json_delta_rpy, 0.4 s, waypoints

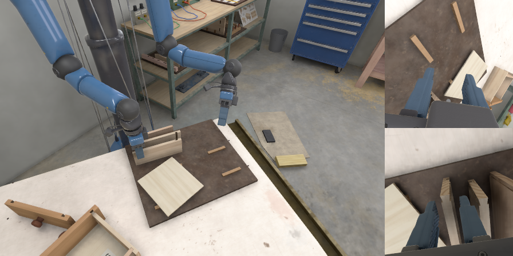R 431 -15 814, 0 0 -100, -100 5 0, 32. L 481 333 886, 50 -41 -76, 58 -49 65, 43. Base. Camera 1039 -53 1511, -65 29 -70, 41 91 0

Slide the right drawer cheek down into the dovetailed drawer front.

{"right": {"position": {"x": 0.2, "y": 0.1, "z": -1.7}, "rotation": {"roll": 0.5, "pitch": 0.0, "yaw": -0.6}, "grip": 0.00}, "left": {"position": {"x": -0.5, "y": 0.1, "z": -0.2}}, "base": {"forward": 0.7, "left": -0.6, "turn_left": 0.0}}
